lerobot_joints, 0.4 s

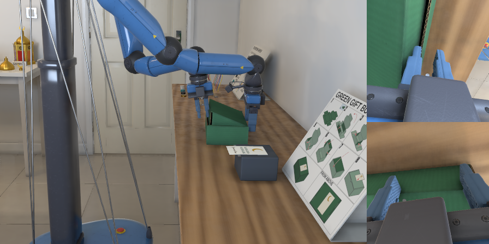R joints -14 37 50 7 -86 12, 627 -49 869, 0 12 -99, 4 -99 -12, 94. L joints -36 9 97 -6 -99 -53, 449 -24 891, 16 1 -99, -99 -4 -16, 21. Torso joints 745. Base. Camera 456 -1642 1304, -5 96 -27, 100 6 2
{"right_j1.pos": -14.3, "right_j2.pos": 37.3, "right_j3.pos": 50.0, "right_j4.pos": 6.7, "right_j5.pos": -85.7, "right_j6.pos": 11.7, "right_grip.pos": 100, "left_j1.pos": -35.9, "left_j2.pos": 9.4, "left_j3.pos": 97.0, "left_j4.pos": -5.8, "left_j5.pos": -99.0, "left_j6.pos": -53.1, "left_grip.pos": 23, "t1.pos": 745.0, "forward.pos": 0.0, "left.pos": 0.0, "turn_left.pos": 0.0}

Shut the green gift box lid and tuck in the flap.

{"right_j1.pos": -14.3, "right_j2.pos": 38.4, "right_j3.pos": 48.6, "right_j4.pos": 6.7, "right_j5.pos": -85.8, "right_j6.pos": 11.3, "right_grip.pos": 100, "left_j1.pos": -36.2, "left_j2.pos": 8.9, "left_j3.pos": 98.3, "left_j4.pos": -5.9, "left_j5.pos": -99.9, "left_j6.pos": -52.9, "left_grip.pos": 0, "t1.pos": 744.9, "forward.pos": -0.1, "left.pos": 0.0, "turn_left.pos": 0.0}
